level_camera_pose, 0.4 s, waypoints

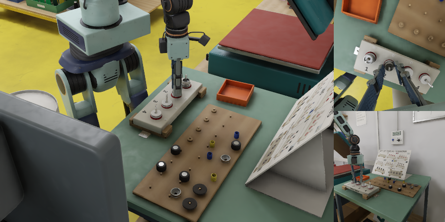R 22 699 1044, 0 100 0, 12 0 -99, 31. Base. Camera 771, -1 61 79, 100 1 0
R506675511500600500512500401031 B500500500

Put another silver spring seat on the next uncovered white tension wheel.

R506672511499600500513500401040 B501500500
